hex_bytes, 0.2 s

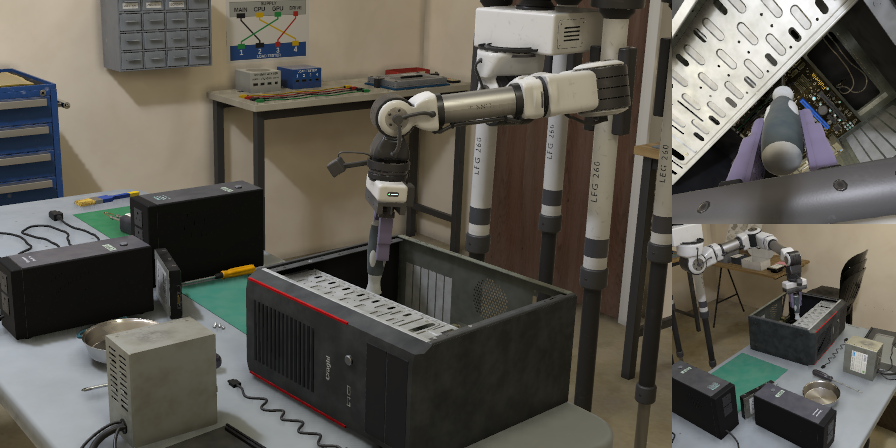R 80 502 1567, -7 100 -5, -14 4 99, 31. Base. Camera 731, 0 28 96, 100 -1 0

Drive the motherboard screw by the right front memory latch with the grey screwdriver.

8067E38027FD803D84CDA800800800
